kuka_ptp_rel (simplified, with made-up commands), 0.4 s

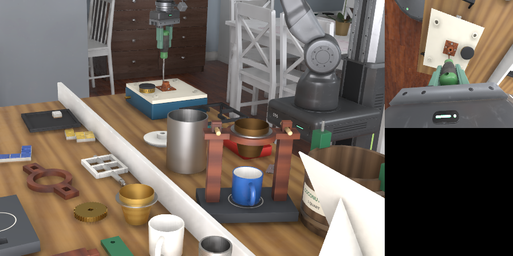R joints 40 38 72 0 70 29, 441 -400 1009, 0 0 -100, 93 36 1, 33. Torso joints 453. Base. Camera 1314 1323 1403, -47 -81 -34, -87 49 4

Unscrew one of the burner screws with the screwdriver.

PTP_REL {A1 -0.35, A2 -0.09, A3 0.20, A4 -0.37, A5 -0.17, A6 -50.07}
GRIP(23.0)
